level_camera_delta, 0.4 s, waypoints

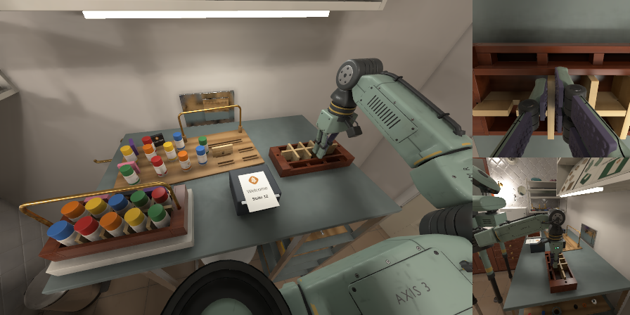R 297 360 420, 0 100 0, -98 0 -20, 7. Base. Head -8 43. Camera 420, 0 68 73, 100 0 0

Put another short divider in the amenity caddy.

R499501500500500499515 B500501500 E502500
